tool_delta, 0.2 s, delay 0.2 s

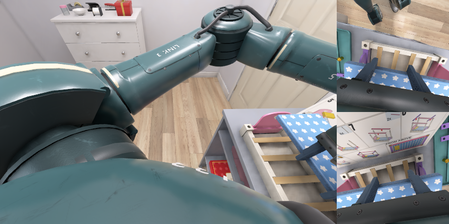R 486 321 95, 2 100 0, 2 0 -100, 70. L 336 322 91, -1 100 0, -2 0 100, 71. Base. Head 46 49. Camera 495, 0 75 66, 100 0 0

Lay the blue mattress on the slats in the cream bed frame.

R496500500500499500499 L497500499500499500499 B501501512 E499500
